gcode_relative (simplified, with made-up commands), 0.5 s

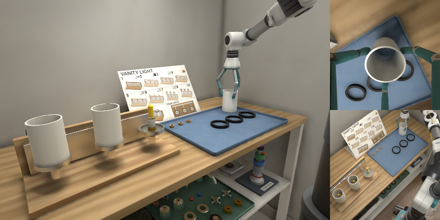R 525 -691 103, 0 0 -100, -95 -31 0, 73, tips 0 -42 199, 37 22 200, -38 21 199. Base. Camera 36 349 369, 66 -69 -30, -73 -68 -3

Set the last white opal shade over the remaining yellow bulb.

G91 G1 X-1.1 Y72.3 Z82.7 A0.2 B0.1 C6.2 S58.7
